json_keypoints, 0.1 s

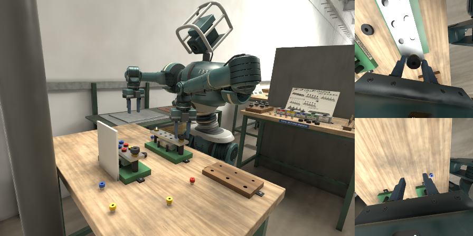R 301 -262 166, 0 1 -100, -100 0 0, 46. L 268 87 115, 0 0 -100, -85 52 0, 41. Base. Camera 854 651 402, -68 -69 -25, -72 69 5
{"right": {"points": [301.0, -262.8, 286.1, 334.0, -261.9, 166.2, 268.4, -261.9, 166.0]}, "left": {"points": [268.9, 87.2, 235.4, 242.4, 103.2, 115.5, 294.6, 71.3, 115.3]}, "base": [0.0, 0.0, 0.000]}

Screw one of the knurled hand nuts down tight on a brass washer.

{"left": {"points": [269.1, 87.5, 235.6, 241.9, 102.3, 115.7, 295.5, 72.7, 115.5]}, "base": [-0.2, -0.1, 0.000]}
